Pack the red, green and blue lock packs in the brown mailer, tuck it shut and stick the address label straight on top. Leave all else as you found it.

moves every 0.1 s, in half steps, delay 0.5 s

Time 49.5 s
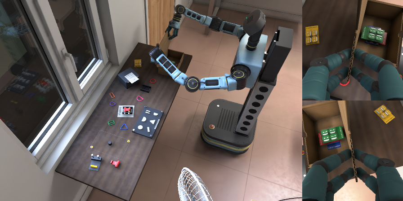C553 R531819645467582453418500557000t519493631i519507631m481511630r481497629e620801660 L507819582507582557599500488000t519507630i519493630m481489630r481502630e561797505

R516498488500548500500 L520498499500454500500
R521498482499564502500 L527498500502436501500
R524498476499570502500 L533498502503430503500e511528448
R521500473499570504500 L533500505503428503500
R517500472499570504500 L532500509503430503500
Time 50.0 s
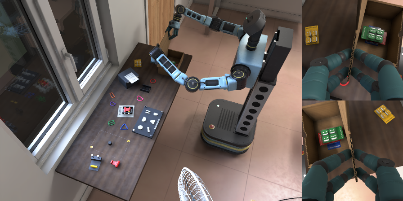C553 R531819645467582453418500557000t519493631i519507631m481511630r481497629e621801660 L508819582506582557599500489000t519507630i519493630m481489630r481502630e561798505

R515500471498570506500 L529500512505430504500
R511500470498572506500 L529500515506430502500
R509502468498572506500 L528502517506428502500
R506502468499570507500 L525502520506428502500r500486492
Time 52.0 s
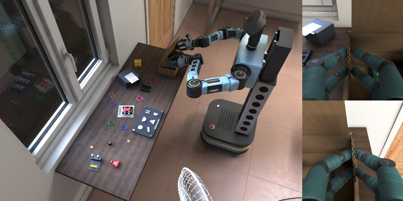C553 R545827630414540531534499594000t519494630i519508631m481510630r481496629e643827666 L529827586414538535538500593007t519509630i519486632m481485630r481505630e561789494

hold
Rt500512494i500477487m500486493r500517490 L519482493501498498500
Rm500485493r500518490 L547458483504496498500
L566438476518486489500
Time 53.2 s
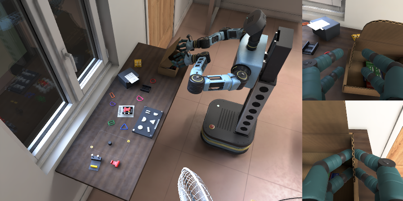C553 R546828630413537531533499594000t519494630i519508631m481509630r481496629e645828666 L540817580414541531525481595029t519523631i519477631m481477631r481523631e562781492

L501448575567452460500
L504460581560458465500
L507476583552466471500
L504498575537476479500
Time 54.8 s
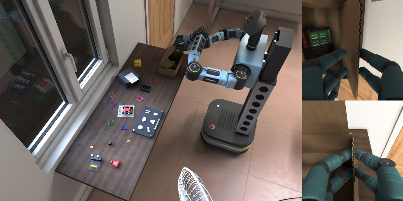C553 R546828630413537531533499594000t519494630i519508631m481509629r481496629e645828666 L542804607428564527440423523016t519515631i519483631m481484631r481518631e562784520

Li500504500m500505500r500496500
Lt500501500i500499500m500502500r500496500
Lt500496499i500504498m500506497r500495498
Lt500491496i500512494m500514492r500487493
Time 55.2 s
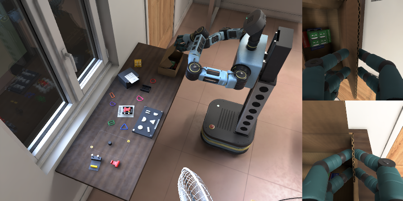C553 R546828630413537531533499594000t519494630i519508631m481509629r481496629e645828666 L542804607428564527440423523006t519510631i519487631m481489631r481513631e562784520

Lt500486493i500520489m500521487r500480488
L505502497503500505500m500521487r500480489
L510508495507500514500t500488495i500516491
L517514493510500522500t500489495i500516492e498502490
L521520492510500528500m500520489e498494487
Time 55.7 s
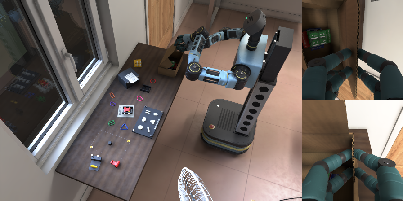C553 R545828630413538531533499594000t518494630i519508631m481509630r481496629e645828666 L542804607428564527440423523004t519511631i519491630m481493632r481510631e562784520

L521524492512500529500e501480493
Ri500477487m500487494r500518489 L519530490511500530500e503474497
Rt500506497i500489494m500494497r500509495 L515530492512500529500e505474504
Rt500499500i500501500m500501500r500500499 L514532493510500528500e505476510
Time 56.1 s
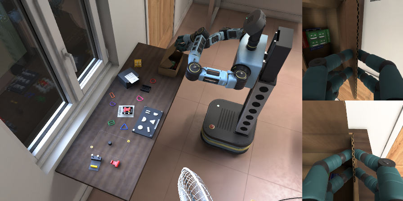C553 R546828630413538531533499594000t518494630i519508631m481509630r481496629e645828666 L543804607427562528442421522000t519508629i519494629m481494630r481508630e562784519

Rt500498500i500503500m500503500r500498500 L510526495508500521500e505484512
Rt500496500i500504500m500504500r500496500 Le503490508
Rt500487500i500512500m500512501r500488501
Rt500485500m500510501r500485501
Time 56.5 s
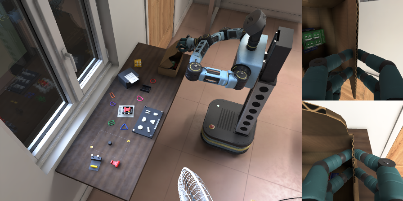C553 R546828630413538531533498594000t518494630i519507631m481509630r481495629e645828666 L545807606418548531455413517000t519508630i519494629m481495630r481509630e562782518

Rt500490500m500506501r500489501
Rt500497500m500502500
Rm500501500 L498502499500500500500
hold
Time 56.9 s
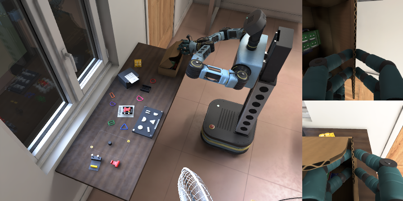C553 R546828630413537531533498594002t518492631i519510631m481511630r481493630e645828666 L547811605412533533469406512000t519508629i519494629m481495630r481508630e563778520

R498500499
hold
hold
hold
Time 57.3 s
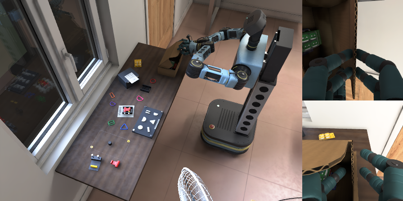C553 R546828630413537531533498594026t518479631i519521631m481521631r481479631e645828666 L547812605412532534470405511000t519508629i519494629m481495630r481508630e563778520

R526496488497502492500 L498502499502500501500
R551492478492502482500 Le503488503
R570488471488504477500 L500500497500500503500
R572486478487504475500 L501500498e506476505
R562486511490500475500 L501500498500500503500e506478505
R547486549491494476500 L503502497503500503500e506478505
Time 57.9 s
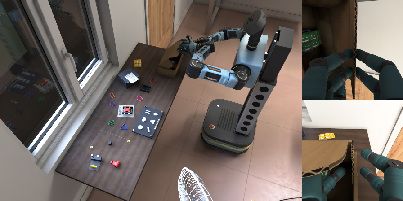C553 R545828630413537531533498594026t518479631i519521631m481521631r481479631e645828666 L547812605411532534470405511000t519508629i519494629m481495630r481508630e563778520

R537486583493488478500 L505504497503500505500e506482508
R528486596494486479500t500494500i500506500m500506500r500494500 L510506495503500505500e508484512
R502492589493488478500t500483500i500517500m500517500r500483500 L517514493503500508500e510484519
R466498579494490473500 L522522490503500508500e513480525
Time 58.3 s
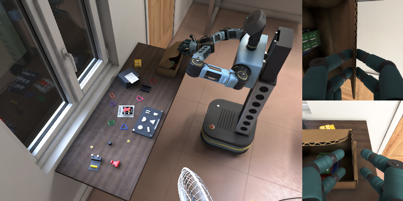C553 R555827627418548530534500594026t518479631i519521631m481521631r481479631e644828665 L547812605411531534471405511000t519508629i519494629m481495630r481508630e563776520

R425510565492494469500 L529534488505500512500e517482539
R399516555492496467500 L529542485505500512500e518486543
R386522549491498465500 L529546488507500514500e522490551
R381522545491498465500 L526544488505500512500e523494552
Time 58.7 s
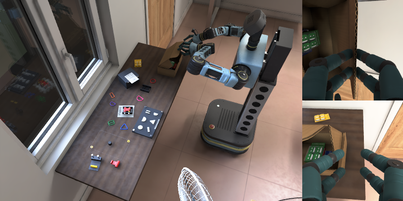C553 R562825636423559524530500595026t518479631i519521631m481521631r481479631e654823673 L548812605410529534473404510000t519508629i519494629m481495630r481508630e564772522

R382524541492498467500 L519536490505500510500e522496545
R385526532494500468500t500495500i500505500m500506500r500495500 L514526493502500507500e518496534
R396534507494504471500 L505514497502500504500e514494523
R409540476495512472500r500495500 L500504497502500504500i500516491m500520488r500482491e514490517
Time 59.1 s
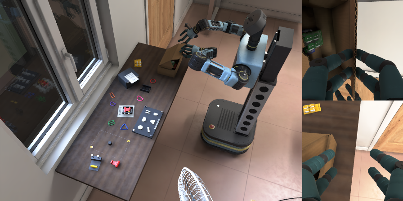C553 R553827651435574517525500597058t518462631i519537631m481537631r481463631e649818674 L552817603409521535480402508000t519508629i519494629m481495630r481508630e567769527

R430548444497518476500m500502500 L496498499503500505500e514486515
R449550424499522480500 L493496502503500508500e514488517
R482542426499516489500i500501500 L490494502505500510500e515490519
R509530441501510496500 L486492504504500511500e515488516
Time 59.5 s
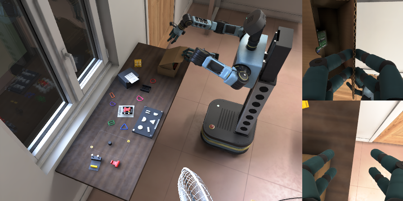C553 R535831658450586511523501597060t518462631i519538631m481538631r481462631e629812665 L556823602408515535486401505000t519508629i519494629m481495630r481508630e571768535

R520518465 L482490505505500510500e515486513
L479488508503500508500e513486509
L472490510503500505500e509490505
Rr500496500 L464492514502500504500
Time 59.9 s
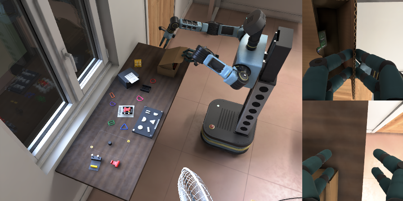C553 R519839652467594510531501595069t518457631i519542631m481543631r481457631e613803647 L555824602407510535490401504000t519508629i519494629m481495630r481508630e573766538

Rr500495500 L461498517502500504500
Rr500494500 L463504515502500504500
Rr500493500 L466512515503500505500
L471518512503500508500
